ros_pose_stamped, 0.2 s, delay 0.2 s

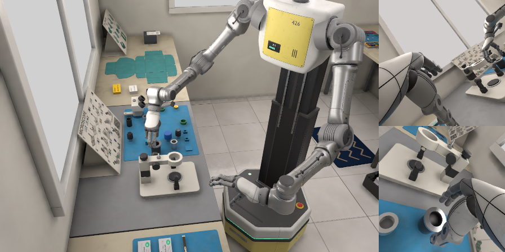R 590 -361 836, 1 1 -100, 83 56 1, 74, tips 11 6 134, 25 96 135, 7 96 135, -11 43 71. L 672 157 927, 30 -68 -67, -27 61 -74, 104, tips 9 10 133, 25 -112 135, 6 -113 135, -11 -113 131. Base. Camera 1396 696 1891, -57 -57 -59, -71 70 1
right_pose: {position: {x: 0.5898, y: -0.3613, z: 0.8362}, orientation: {x: 0.470, y: 0.883, z: 0.005, w: 0.001}}
right_gripper: {position: 0.0738}
right_thumb: {thumb_x: 0.0113, thumb_y: 0.0060, thumb_z: 0.1340}
right_index: {index_x: 0.0254, index_y: 0.0957, index_z: 0.1352}
right_middle: {middle_x: 0.0067, middle_y: 0.0964, middle_z: 0.1351}
right_ring: {ring_x: -0.0108, ring_y: 0.0435, ring_z: 0.0714}
left_pose: {position: {x: 0.6721, y: 0.1569, z: 0.9274}, orientation: {x: -0.189, y: 0.893, z: -0.398, w: 0.085}}
left_gripper: {position: 0.1037}
left_thumb: {thumb_x: 0.0088, thumb_y: 0.0100, thumb_z: 0.1331}
left_index: {index_x: 0.0249, index_y: -0.1124, index_z: 0.1349}
left_middle: {middle_x: 0.0065, middle_y: -0.1126, middle_z: 0.1353}
left_ring: {ring_x: -0.0114, ring_y: -0.1133, ring_z: 0.1313}
base: {forward: 0.0000, left: 0.0000, turn_left: 0.000}

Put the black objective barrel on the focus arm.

right_pose: {position: {x: 0.5893, y: -0.3615, z: 0.8311}, orientation: {x: 0.470, y: 0.883, z: 0.004, w: 0.002}}
right_gripper: {position: 0.0693}
right_thumb: {thumb_x: 0.0123, thumb_y: 0.0091, thumb_z: 0.1340}
right_index: {index_x: 0.0254, index_y: 0.0907, index_z: 0.1352}
right_middle: {middle_x: 0.0067, middle_y: 0.0924, middle_z: 0.1351}
right_ring: {ring_x: -0.0110, ring_y: 0.0435, ring_z: 0.0712}
left_pose: {position: {x: 0.6720, y: 0.1565, z: 0.9275}, orientation: {x: -0.189, y: 0.894, z: -0.398, w: 0.086}}
left_thumb: {thumb_x: 0.0088, thumb_y: 0.0099, thumb_z: 0.1331}
left_middle: {middle_x: 0.0065, middle_y: -0.1125, middle_z: 0.1353}
